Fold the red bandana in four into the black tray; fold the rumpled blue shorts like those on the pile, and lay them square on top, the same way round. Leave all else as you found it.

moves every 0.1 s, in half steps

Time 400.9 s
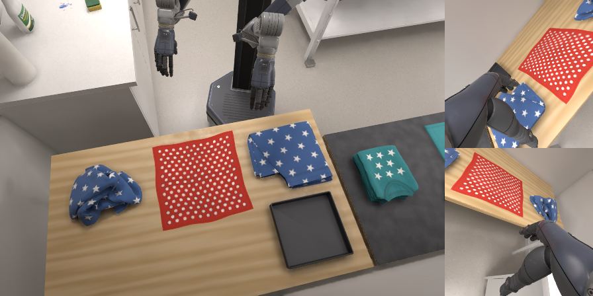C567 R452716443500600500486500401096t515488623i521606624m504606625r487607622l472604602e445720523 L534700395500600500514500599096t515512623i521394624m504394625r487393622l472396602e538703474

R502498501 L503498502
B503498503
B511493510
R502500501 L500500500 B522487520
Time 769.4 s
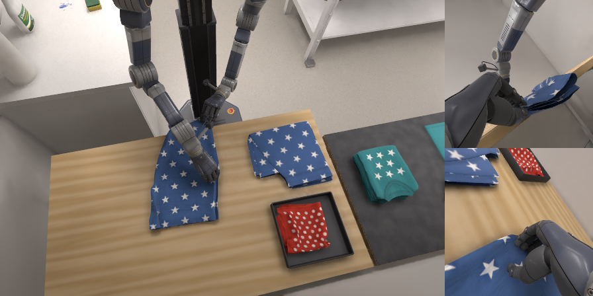C567 R493760341500600500568500427035t516522624i521572625m504572625r487573622l472574610e427708420 L484763402461550423523587544000t516462625i521450626m505450627r487453622l472451609e532703496

R564504517 L558500514
R560504515 L557500513
R558506514i500503501 L551500511
R552506513m500502501e511492472 L545500509
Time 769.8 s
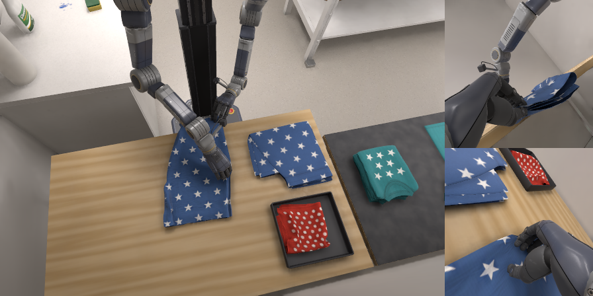C567 R505760343500600500568500427036t515521625i521571625m504571625r487573622l472574610e430706415 L496763404461550423523587544000t516462625i521450626m505450627r487453622l472451609e535702499

R543506513 L539500508
R534506510t501501499 L532500509
R527506508m499502500 L524500507
R518506508 L516500504
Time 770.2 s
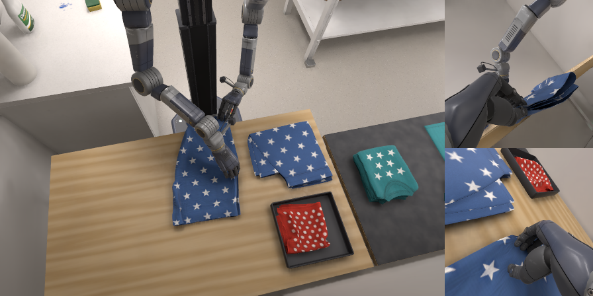C567 R513760345500600500568500427035t515521624i521571626m504572625r487573622l472574610e433705411 L503763406461550423523587544000t516462625i521450626m505450627r487453622l472451609e536701501

R510506506i501504500m500503500 L510500503
R507504504i501504500
hold
Rt502501500m500502501 L500500500
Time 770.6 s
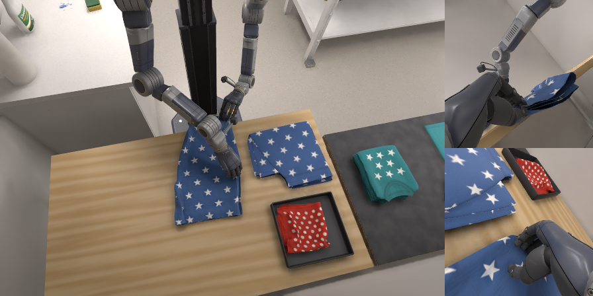C567 R514760345500600500568500427036t515522624i521572625m504573625r487573622l472574610e433705410 L505763406461550423523587544000t516462625i521450626m505450627r487453622l472451609e537701501

R501504503
Rt501503500i500499500m500501500r500494500l500495500
Rt500507500i500497500m500499500
Rt501510498i500495499m500498499
Rt501508499m500498500 L497500501
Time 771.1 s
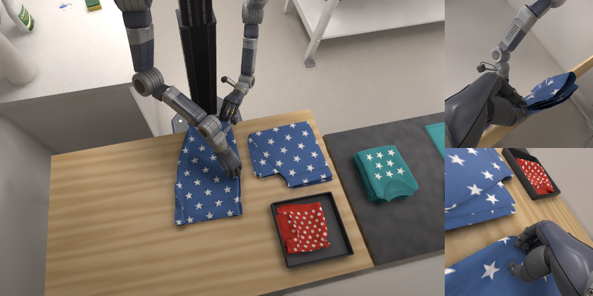C567 R514760345500600500568500427028t515527623i521569625m504571624r487567622l472569610e433705410 L505763406461550423523587544000t516462625i521450626m505450627r487453622l472451609e537701501

Rt500504499r500498500l500498500
Rt500499500i500499500 L500500500
hold
Rt500498501i500500501 L499500502
hold
Rr500499500l500499500
Rm500499500r500498500l500498500
Rm500499501
hold
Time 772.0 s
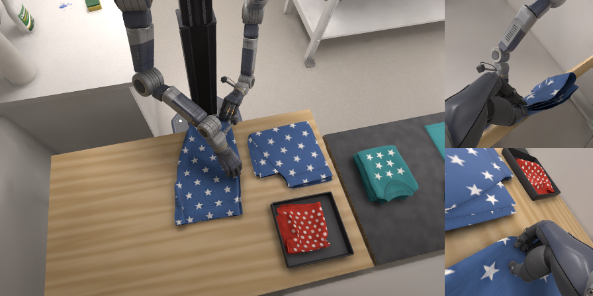C567 R515760345500600500568500427026t516527624i521567625m504569625r488564622l472566610e433705410 L504763406461550423523587544000t516462625i521450626m505450627r487453622l472451609e537701501

R497500505t499496501i500503501m500502501r500502500l500502500
R497490505500500500500t499487501i500512501m500512501r500513501l500514501
R497474505t500476500i500523500m500522500r500525501l498522500
R494456506498502499500t500476499i500523499m500522499r500527499l500524497
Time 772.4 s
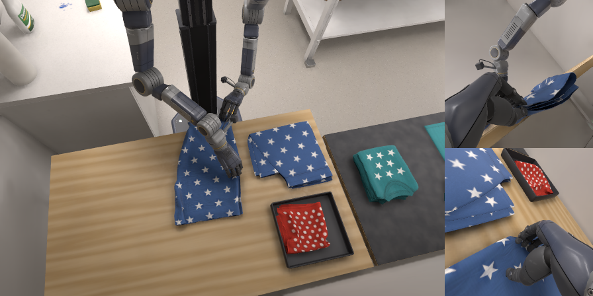C567 R514757346500600500568500427061t515509625i521585626m504586626r487583623l471585610e433705411 L504763406461550423523587544000t516462625i521450626m505450627r487453622l472451609e537701501

R490442510497506496500t500484499i500516499l501515496
R478436520494508494500t500493500i500506500l502508497
R465444533491506492500
R454458545487506490500r500501500
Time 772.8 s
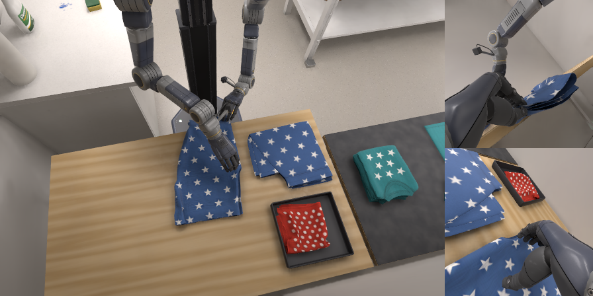C567 R508744351505600494564492424082t515498625i521595626m504595625r487595621l472596607e430708420 L504763406461550423522587544000t516462625i521450626m505450627r487453622l472451609e537701501

R449472554486506488500
R447478557486506488500
R447482557485506489500
R448488560485506489500
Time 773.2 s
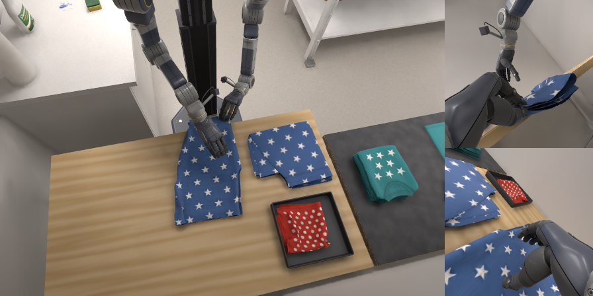C567 R499740361513598484559479422082t515498625i521595626m504595625r487595622l472596607e435710453 L504763406461550423523587544000t516462625i521450626m505450627r487453622l472451609e537701501

R447492562484506488500
R447496562484506488500
R446502564484506488500
R446504564483506490500
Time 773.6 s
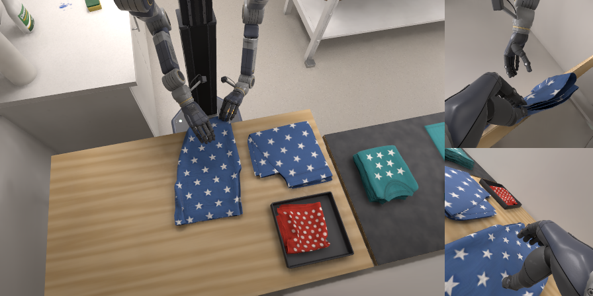C567 R486738376522593469552462423082t515498625i521595626m504595625r487595622l472596607e437698481 L504763406461550423522587544000t516462625i521450626m505450627r487453622l472451609e537701501

R449506558483504490500e418446564
R455508551484504491500
R461510545486506492500
R463512546487506490500
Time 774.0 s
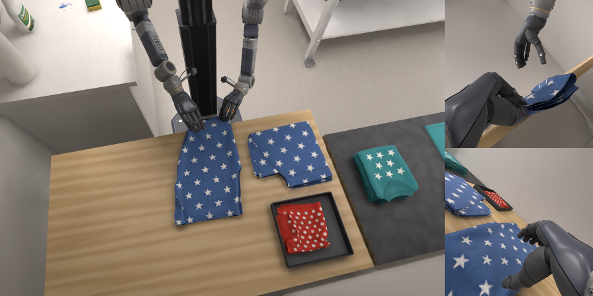C567 R478739385526587459547451427082t515498625i521595626m504595625r487595622l472596607e414688489 L504763406461550423523587544000t516462625i521450626m505450627r487453622l472451609e537701500

R462514547485506489500
R461514549483506490500
R461518556479506488500
R463524562475506488500
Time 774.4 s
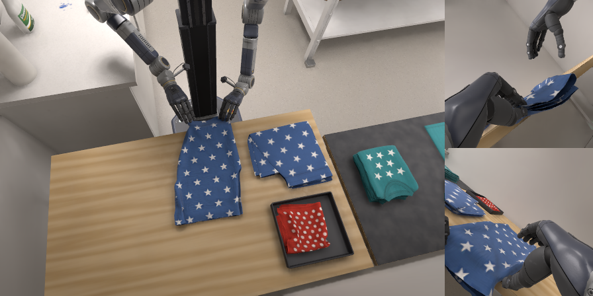C567 R468743397532577445538436433082t515498625i521595626m504595625r487595622l472596607e388679479 L504763406461550423523587544000t516462625i521450626m505450627r487453622l472451609e537701500

R468530560471504486500
R473538556472504484500
R481552551472504484500
R485564542474504485500
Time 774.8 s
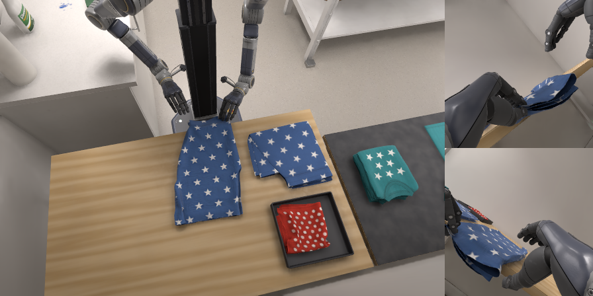C567 R462751408537562431529421446082t515498625i521595626m504595625r487595622l472596607e387682473 L504763406461550423523587544000t516462625i521450626m505450627r487453622l472451609e537701501

R491562532479504488500
R496552523483502490500
R498538515487502495500
R500526509492500498500
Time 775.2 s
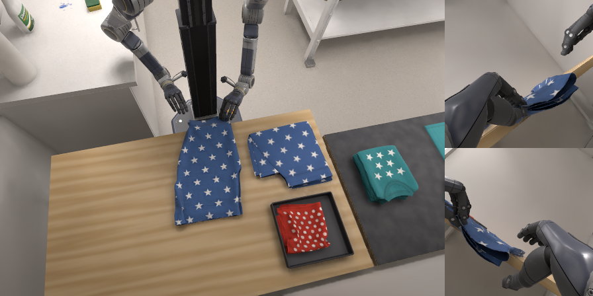C567 R460762413540548422522412458082t515498625i521595626m504595625r487595622l472596607e398694469 L504763406461550423523587544000t516462625i521450626m505450627r487453622l472451609e537701501

R501514503497500498500
R500504500
hold
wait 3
R500502500
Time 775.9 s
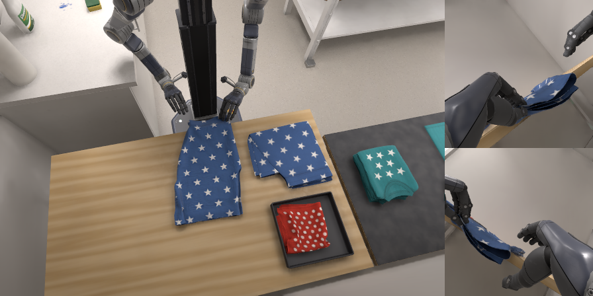C567 R460763414540547421521412458082t515498625i521595626m504595625r487595622l472596607e400695468 L504763406461550423523587544000t516462625i521450626m505450627r487453622l472451609e537701500

R498502499
hold
hold
R501500498t500499500i500502500m500502501r500502500l500502499
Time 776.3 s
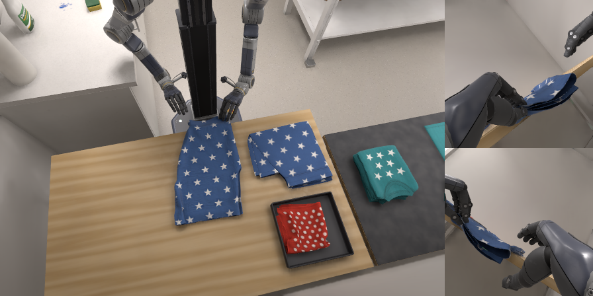C567 R460763413540547421521412458082t515498625i521595626m504595625r487595622l472596607e400695468 L504763406461550423523587544000t516462625i521450626m505450627r487453622l472451609e537701500

R505500496498500499500t500495500i500505500m500505501r500505500l500504498
R508502493497500498500
R511504488493502496500
R516506484490502494500
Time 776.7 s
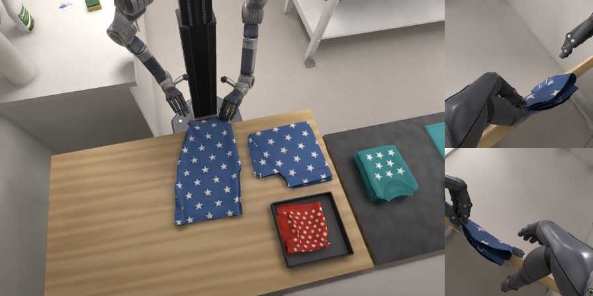C567 R462764411541543419519410462092t515493625i521600626m504600626r487600622l473599605e402697467 L504763406461550423523587544000t516462625i521450626m505450627r487453622l472451609e537701500

R519506479487502495500
R521506475489502496500
R521504471491502495500
R521504471491502495500
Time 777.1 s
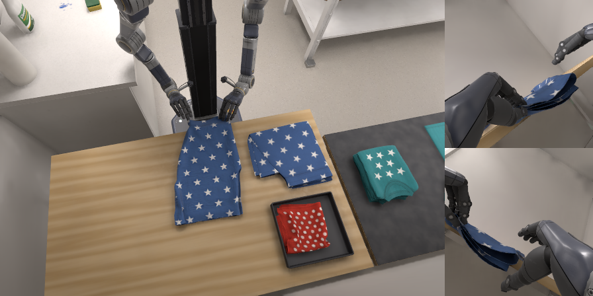C567 R466765405541534415515406469092t515493625i521600626m504600626r487600622l473599605e410703462 L504763406461550423523587544000t516462625i521450626m505450627r487453622l472451609e537701501

R521504471493502496500
R519502470495502497500
R518500469494500499500
R517502470496500500500
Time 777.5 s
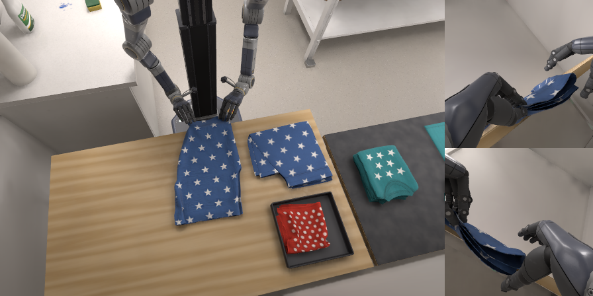C567 R471765398541529414513404474092t515493625i521600626m504600626r487600622l473599605e417706457 L504763406461550423523587544000t516462625i521450626m505450627r487453622l472451609e537701501

R515502474498502499500
R511500476498502499500
R507500483
R506500490
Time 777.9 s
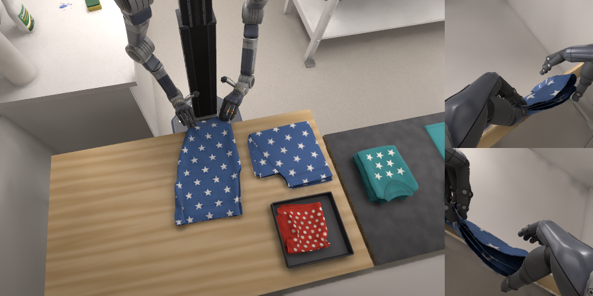C567 R473765394540528413512404475092t515493625i521600626m504600626r487600622l473599605e420708454 L504763406461550423523587544000t516462625i521450626m505450627r487453622l472451609e537701500

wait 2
R500500500
hold
Rt500503500i500497500m500497500r500496500l500496502
R499498502t500504500i500496500r500495500
Rt500504500m500496500r500495500l500496502
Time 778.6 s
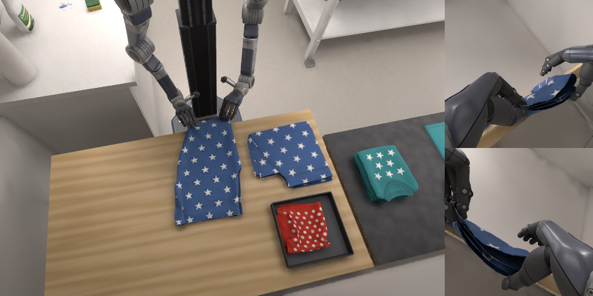C567 R473765393540528413512404475085t515497625i521596626m504597626r487596622l473595607e420708454 L504763406461550423523587544000t516462625i521450626m505450627r487453622l472451609e537701500

Rt500504500i500497500m500496500r500495500l500496502
Rt500504500i500497500m500496500r500495500l500496502
Ri500497500m500496500r500495500l500496501
Rt500503500i500497500m500496500r500495500l500496501
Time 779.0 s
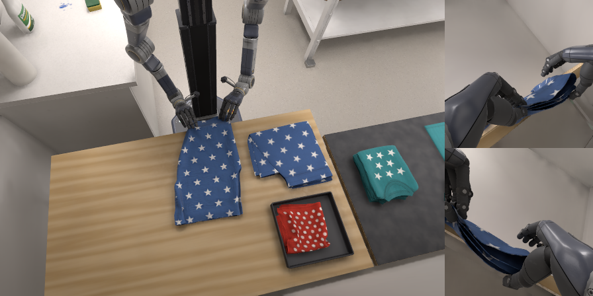C567 R473765394540528413512404475076t515501625i521593626m504592626r487590622l473588610e420708454 L504763406461550423523587544000t516462625i521450626m505450627r487453622l472451609e537701500

Rt500503500i500497500m500496500r500495500l500496500
Rt500503500m500495500r500495500l499499499
Rt500503500i500497500m500495500r500495500l499502499
Rt500503500m500495500r500495500l499503498
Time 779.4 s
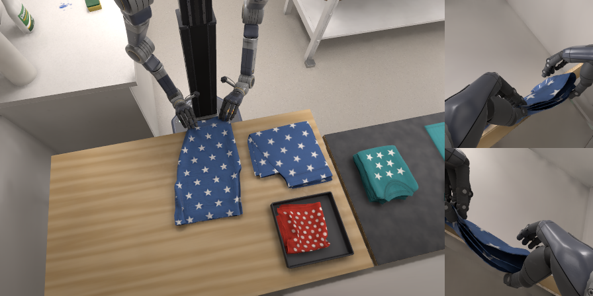C567 R473765394540528413512404475068t515505625i521589626m504586626r487583622l473582611e420708454 L504763406461550423523587544000t516462625i521450626m505450627r487453622l472451609e537701500

Rt500503500i500497500m500495500r500495500l499504498
Rt500504500i500497500m500495500r500495500
Rt500504500m500494500r500495500l499508498
Rt500504500i500497500m500494500r500495500
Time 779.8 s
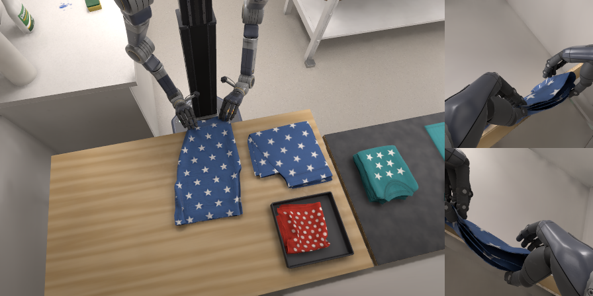C567 R473765394540528413512404475060t515508625i521586626m504580626r488578622l473584611e420708454 L504763406461550423523587544000t516462625i521450626m505450627r487453622l472451609e537701500

Rt500504500i500497500m500494500r500495500
Rt500504500i500497500m500494500r500495500
Rt500504500i500496500m500494500r500495500
Rt500504500m500494500r500495500
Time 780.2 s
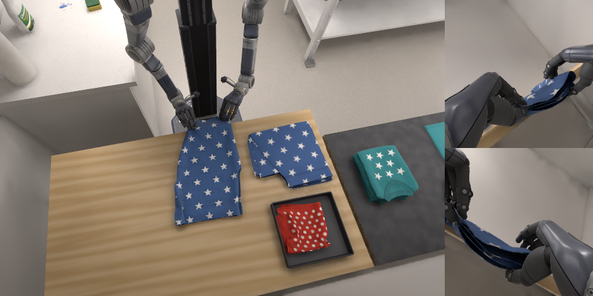C567 R473765394540528413512404475048t515513625i521581626m504571626r488571622l472590609e420708454 L504763406461550423523587544000t516462625i521450626m505450627r487453622l472451609e537701500

Rt500505500i500496500m500494500r500495500
Ri500495500m500494500r500495500
Rt500505500i500494500m500494500r500495500
Rt500505500i500494500m500494500r500495500
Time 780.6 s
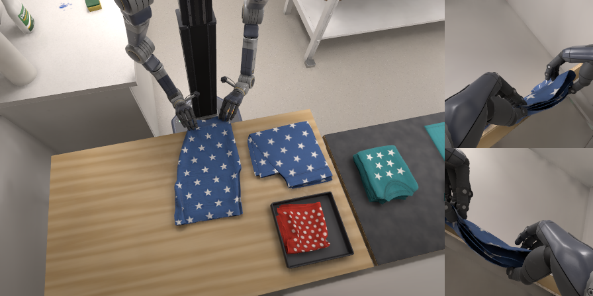C567 R473765394540528413512404475036t515518625i521575626m504564626r488564622l472590609e420708454 L504763406461550423523587544000t516462625i521450626m505450627r487453622l472451609e537701500

Rt500505499i500493499m500493499r500495500
Rt500505499i500493499m500493499r500495500
Rt500505500i500494500m500493499r500494500
Ri500496500m500493499r500494500
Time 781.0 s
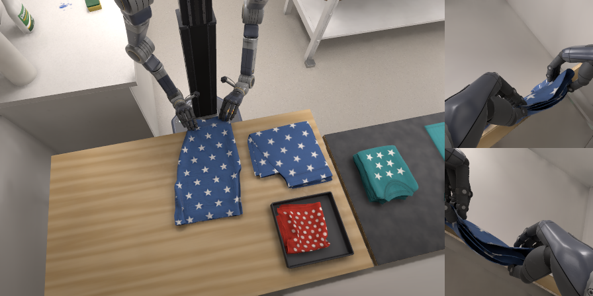C567 R473765393540528413512404475024t515524624i521567625m504559627r487559622l472590609e420708454 L504763406461550423523587544000t516462625i521450626m505450627r487453622l472451609e537701500

R499502502t500503500i500496500m500495499r500493499
Rt500504500i500495500m500498499r500493499
Rt500505500r500492499
Ri500495500r500497499
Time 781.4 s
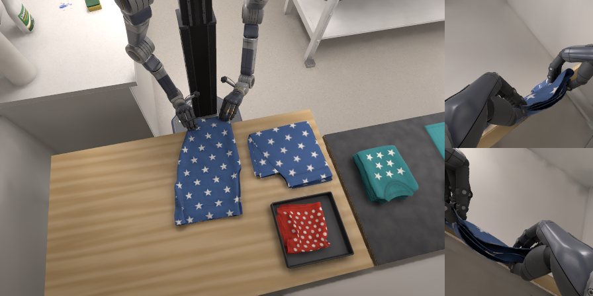C567 R473764394540527413512404475017t516529624i521562625m504559627r487556624l472590609e420708454 L504763406461550423523587544000t516462625i521450626m505450627r487453622l472451609e537701500

Rt499504500i500495500
Rt499504500i500495500
Rt500505500i500494500
Rt500505500i500493500
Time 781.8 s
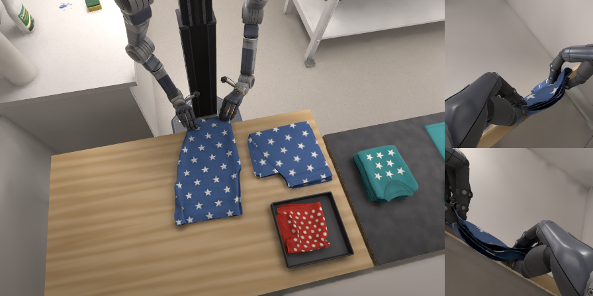C567 R473764394540527413512404475010t515533625i521558627m504559627r487557623l472590609e420708454 L504763406461550423523587544000t516462625i521450626m505450627r487453622l472451609e537701500

Rt500505500i500492499
Rt500505500i500496499
Rt500505499
Rt500506499
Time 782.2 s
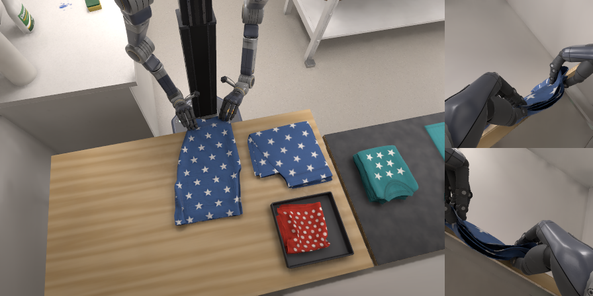C567 R473764394541527413512404475006t515538625i521558627m504559627r487557623l472590609e419708454 L504763406461550423523587544000t516462625i521450626m505450627r487453622l472451609e537701500

hold
Rt500504500
Rt500504500
Rt500506500
